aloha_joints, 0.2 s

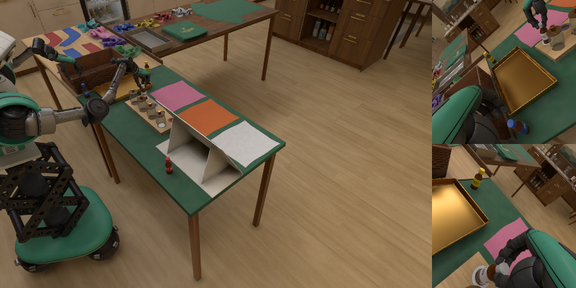R joints 77 3 -52 56 38 -71 20, 680 29 931, -1 0 -100, 94 35 -1, 12, tips 15 33 125, 23 58 125, 6 61 125, -10 43 56, -22 42 51. L joints 15 62 8 142 56 -95 41, 404 271 992, 0 1 -100, -100 0 0, 41, tips 15 -19 124, 21 -75 125, 4 -75 125, -12 -76 122, -27 -78 110. Torso joints 232. Base. Camera 67 -1270 1792, 49 53 -69, 75 -67 2
[0.257, 1.085, 0.144, 2.480, 0.974, -1.656, 0.712, 0.43, 0.015, -0.019, 0.124, 0.021, -0.075, 0.125, 0.004, -0.075, 0.125, -0.012, -0.076, 0.122, -0.027, -0.078, 0.110, 1.336, 0.048, -0.902, 0.975, 0.669, -1.232, 0.349, 0.12, 0.015, 0.033, 0.125, 0.023, 0.058, 0.125, 0.006, 0.061, 0.125, -0.010, 0.043, 0.056, -0.022, 0.042, 0.051, 0.232, 0.000, 0.000, 0.000]

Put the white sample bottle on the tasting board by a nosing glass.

[0.257, 1.085, 0.145, 2.481, 0.974, -1.656, 0.712, 0.43, 0.015, -0.018, 0.124, 0.021, -0.074, 0.125, 0.004, -0.075, 0.125, -0.012, -0.076, 0.122, -0.027, -0.078, 0.110, 1.331, 0.048, -0.903, 0.974, 0.666, -1.226, 0.348, 0.00, 0.015, 0.046, 0.121, 0.022, 0.051, 0.123, 0.005, 0.055, 0.122, -0.010, 0.043, 0.056, -0.021, 0.042, 0.051, 0.232, 0.000, 0.000, 0.000]
